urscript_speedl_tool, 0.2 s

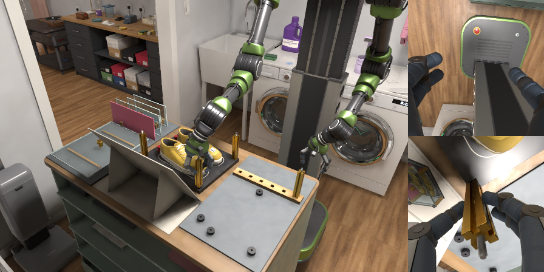R -20 775 932, 5 100 2, 91 -5 41, 21, tips 0 -17 145, 12 15 145, -12 27 146. L 513 921 1142, 0 100 0, -81 0 59, 83, tips 0 51 145, 12 -49 147, -12 -50 146. Base. Camera 1748, 0 55 83, 100 0 0

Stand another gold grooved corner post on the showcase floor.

speedl(in_tool([0.001, -0.003, 0.028, 0.00, 0.00, 0.00]), a=5) # right
rq_move(242) # right
set_thumb([0.000, 0.000, 0.000]) # right
set_index([0.000, 0.000, 0.000]) # right
set_middle([0.000, 0.000, 0.000]) # right
speedl(in_tool([0.000, 0.000, 0.000, 0.00, 0.00, 0.00]), a=5) # left
rq_move(86) # left
set_thumb([0.000, 0.000, 0.000]) # left
set_index([0.000, 0.000, 0.000]) # left
set_middle([0.000, 0.000, 0.000]) # left
set_base([0.000, 0.000, 0.00])
